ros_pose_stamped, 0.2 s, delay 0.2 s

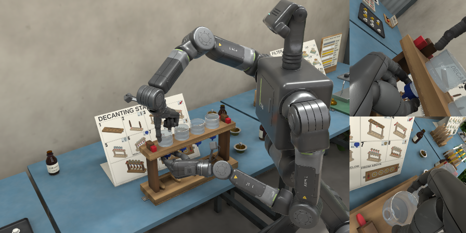R 441 -22 257, 0 0 -100, -49 -87 0, 42, tips 15 8 125, 15 87 126, 7 44 64, -10 42 57, -22 41 51. L 436 -15 165, 55 -84 -1, -84 -55 1, 14, tips 16 -26 124, 16 -65 125, 7 -45 63, -10 -43 56, -22 -42 51. Base. Camera 443 1126 910, -3 -89 -45, -100 6 -4
right_pose: {position: {x: 0.4412, y: -0.0217, z: 0.2573}, orientation: {x: -0.967, y: 0.256, z: -0.001, w: 0.000}}
right_gripper: {position: 0.0421}
right_thumb: {thumb_x: 0.0152, thumb_y: 0.0084, thumb_z: 0.1246}
right_index: {index_x: 0.0149, index_y: 0.0868, index_z: 0.1256}
right_middle: {middle_x: 0.0066, middle_y: 0.0442, middle_z: 0.0644}
right_ring: {ring_x: -0.0103, ring_y: 0.0420, ring_z: 0.0571}
right_little: {little_x: -0.0221, little_y: 0.0414, little_z: 0.0515}
left_pose: {position: {x: 0.4357, y: -0.0154, z: 0.1648}, orientation: {x: 0.628, y: -0.334, z: 0.617, w: 0.337}}
left_gripper: {position: 0.0143}
left_thumb: {thumb_x: 0.0160, thumb_y: -0.0259, thumb_z: 0.1239}
left_index: {index_x: 0.0159, index_y: -0.0654, index_z: 0.1255}
left_middle: {middle_x: 0.0068, middle_y: -0.0450, middle_z: 0.0630}
left_ring: {ring_x: -0.0098, ring_y: -0.0425, ring_z: 0.0558}
left_little: {little_x: -0.0221, little_y: -0.0418, little_z: 0.0507}
base: {forward: 0.0000, left: 0.0000, turn_left: 0.000}

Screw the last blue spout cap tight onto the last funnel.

right_pose: {position: {x: 0.4407, y: -0.0220, z: 0.2644}, orientation: {x: -0.967, y: 0.256, z: 0.000, w: 0.000}}
right_gripper: {position: 0.0442}
right_thumb: {thumb_x: 0.0154, thumb_y: 0.0064, thumb_z: 0.1246}
right_index: {index_x: 0.0150, index_y: 0.0876, index_z: 0.1256}
right_middle: {middle_x: 0.0066, middle_y: 0.0437, middle_z: 0.0739}
right_ring: {ring_x: -0.0103, ring_y: 0.0407, ring_z: 0.0633}
right_little: {little_x: -0.0220, little_y: 0.0401, little_z: 0.0564}
left_pose: {position: {x: 0.4357, y: -0.0154, z: 0.1647}, orientation: {x: 0.628, y: -0.334, z: 0.617, w: 0.336}}
left_gripper: {position: 0.0000}
left_thumb: {thumb_x: 0.0164, thumb_y: -0.0441, thumb_z: 0.1189}
left_index: {index_x: 0.0184, index_y: -0.0460, index_z: 0.1191}
left_ring: {ring_x: -0.0099, ring_y: -0.0427, ring_z: 0.0557}
left_little: {little_x: -0.0218, little_y: -0.0419, little_z: 0.0506}
